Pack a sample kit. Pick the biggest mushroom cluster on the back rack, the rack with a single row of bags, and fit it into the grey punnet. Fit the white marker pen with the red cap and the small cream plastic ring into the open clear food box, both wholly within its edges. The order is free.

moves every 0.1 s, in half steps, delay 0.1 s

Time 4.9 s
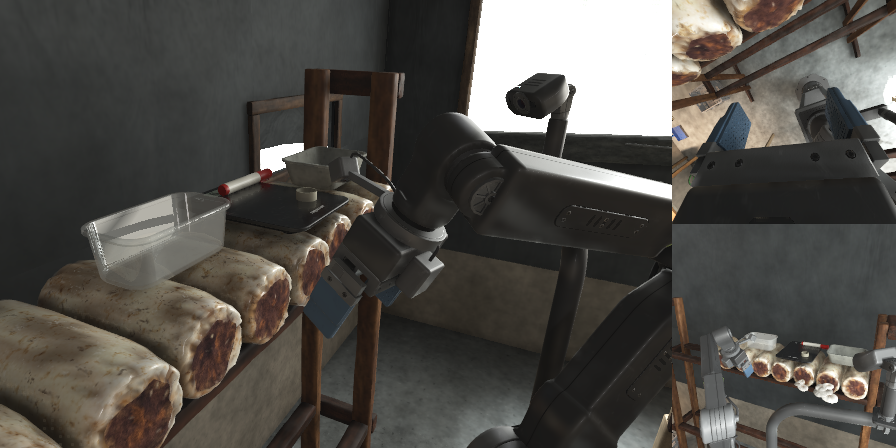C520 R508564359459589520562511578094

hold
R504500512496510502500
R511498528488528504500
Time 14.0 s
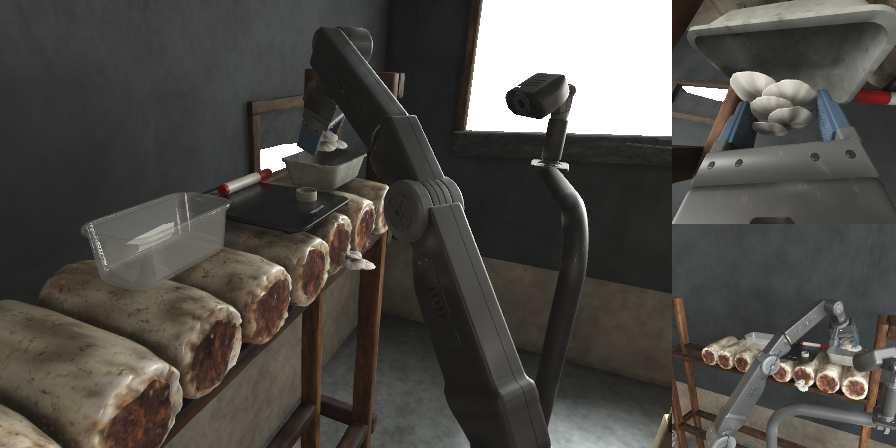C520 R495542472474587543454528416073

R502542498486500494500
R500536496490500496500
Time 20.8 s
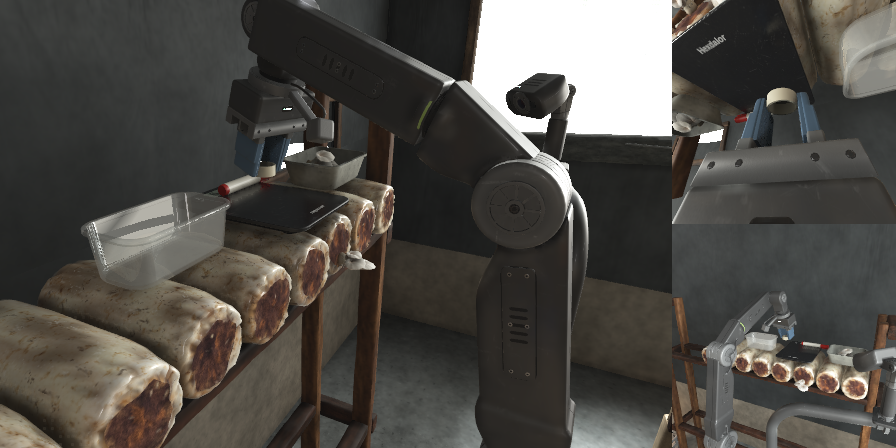C520 R476539407475594521437501422032

R444502415498480502500
R444502417500480502500
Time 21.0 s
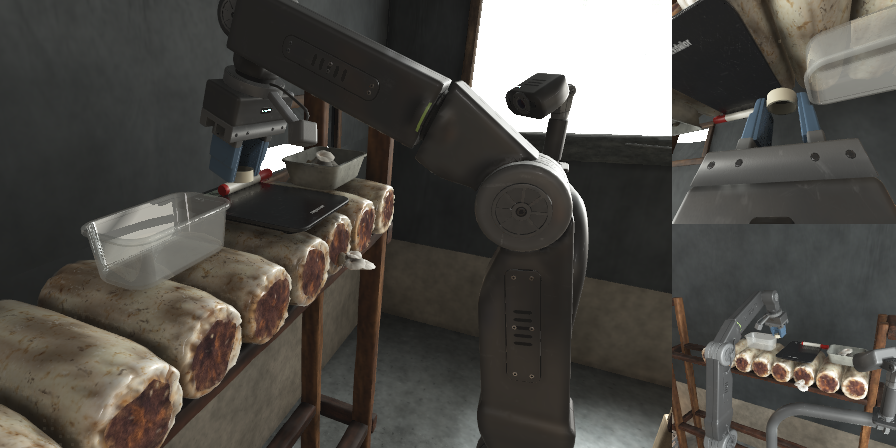C520 R469539396472594518445500417032

R446502421500480502500
R459500437500484502500
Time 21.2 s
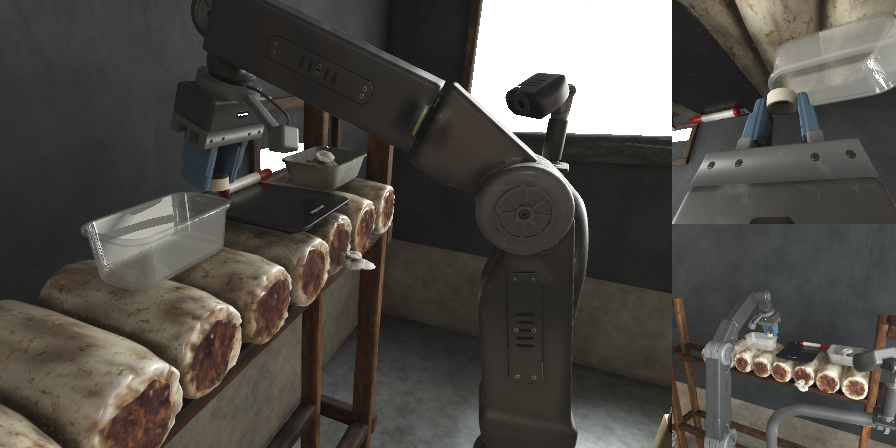C520 R463539387471594517451500413032

R471500457500490502500
R486500478500494500500
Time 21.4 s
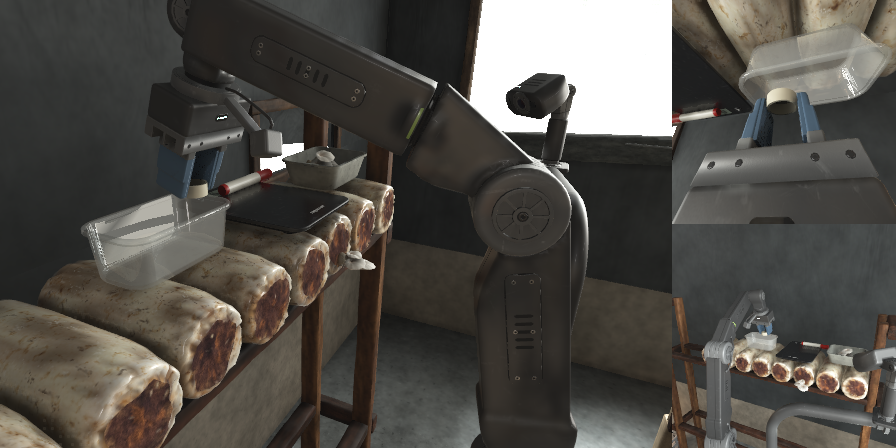C520 R459539381470594515456500410032

R494500492500498500500
hold
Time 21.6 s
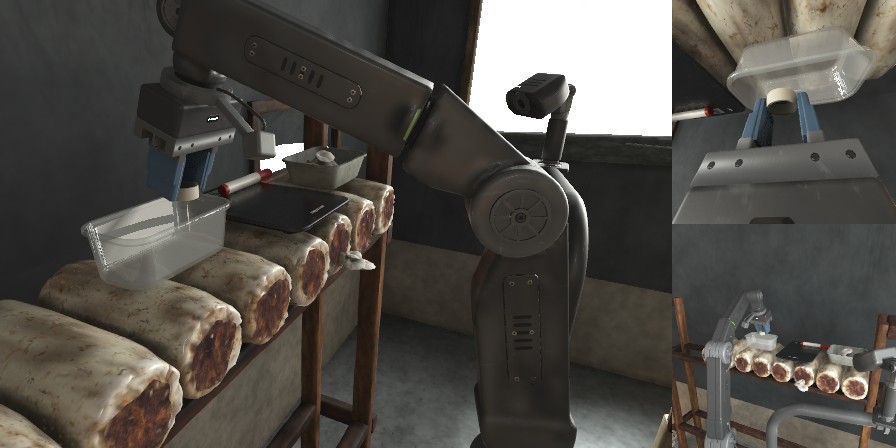C520 R458539379469594515457500410032

hold
hold
R500516502496500494500
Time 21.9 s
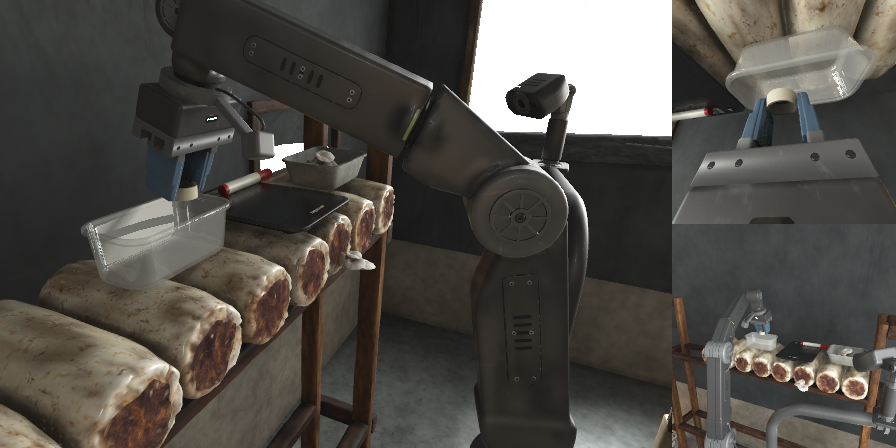C520 R457539379469594515457500410032

R500532502494498486500
R500548502494498486500
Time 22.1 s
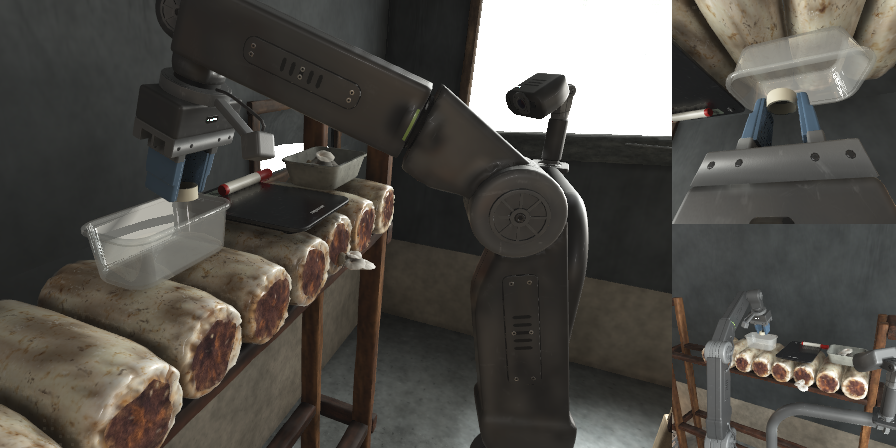C520 R457540379471595514457500410032

R502554500496500490500
R502552500
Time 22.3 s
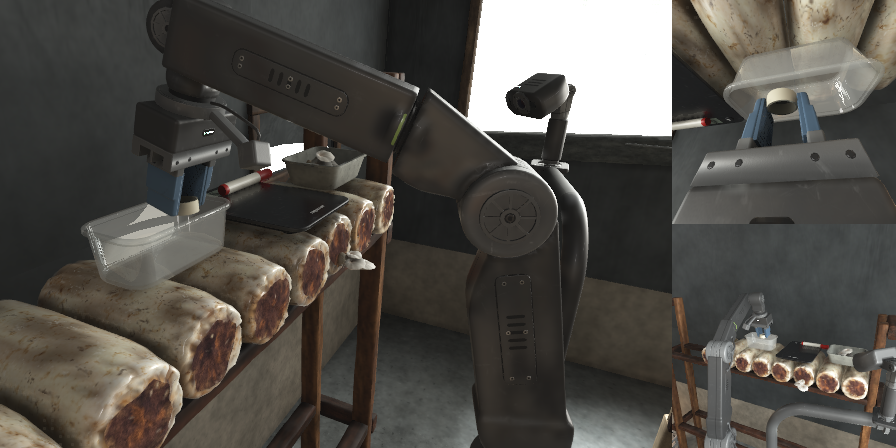C520 R457544379475596512458500409032

R500544500
R500536500
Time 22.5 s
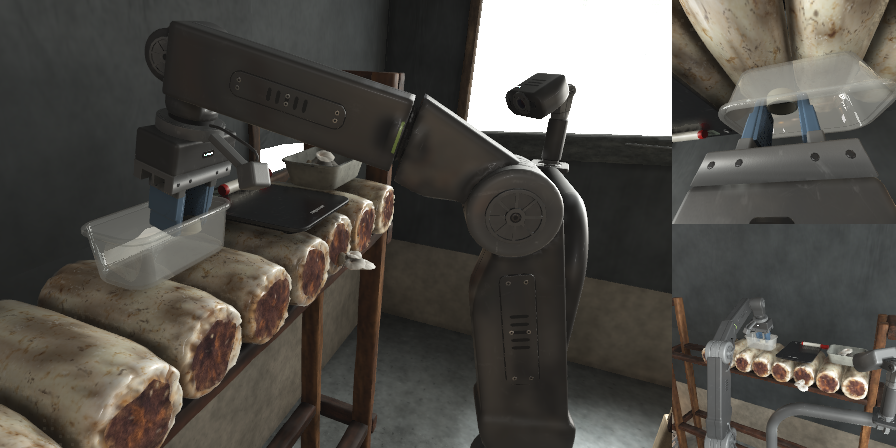C520 R458550379478597511457500410032

R500528500
R500514500
